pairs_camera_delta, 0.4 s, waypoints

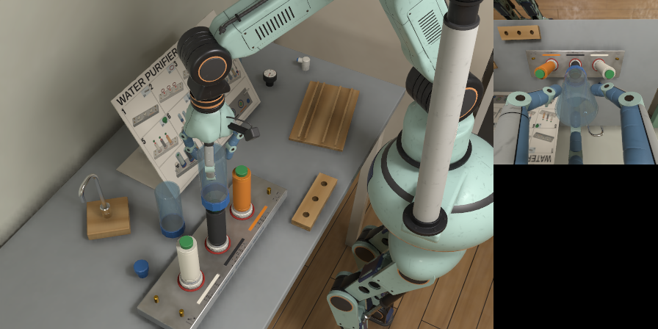R -67 -9 1166, 1 67 74, -87 38 -33, 51, tips 0 -33 146, 30 17 146, -29 17 146. Base. Camera 1189, 0 -66 -75

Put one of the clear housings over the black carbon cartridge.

position x=-2 y=+64 z=+76 rotation rx=+0.4 ry=+0.0 rz=+0.1 grip=-15 thumb thumb_x=+0 thumb_y=+16 thumb_z=-5 index index_x=-19 index_y=-12 index_z=-7 middle middle_x=+17 middle_y=-12 middle_z=-7 | base forward=+0 left=+0 turn_left=+0.0
